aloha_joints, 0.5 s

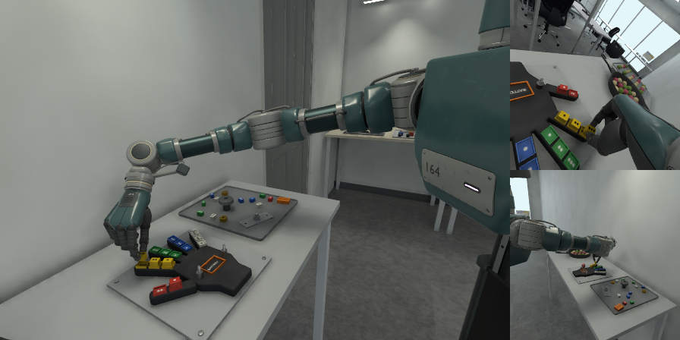R joints 75 29 -81 49 119 -70 -77, 659 -112 66, 0 7 -100, 7 100 7, 3, tips 15 34 124, 16 58 125, 6 45 62, -10 43 56, -22 42 51. Torso joints 722. Base. Camera 385 355 407, 2 -95 -31, -100 -1 -3
[1.316, 0.510, -1.413, 0.851, 2.085, -1.215, -1.345, 0.03, 0.015, 0.034, 0.124, 0.016, 0.058, 0.125, 0.006, 0.045, 0.062, -0.010, 0.043, 0.056, -0.022, 0.042, 0.051, 0.722, 0.000, 0.000, 0.000]

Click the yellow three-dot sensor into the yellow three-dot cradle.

[1.288, 0.509, -1.408, 0.850, 2.075, -1.184, -1.343, 0.00, 0.016, 0.043, 0.121, 0.017, 0.049, 0.122, 0.006, 0.045, 0.062, -0.010, 0.043, 0.056, -0.021, 0.041, 0.051, 0.722, 0.000, 0.000, 0.000]
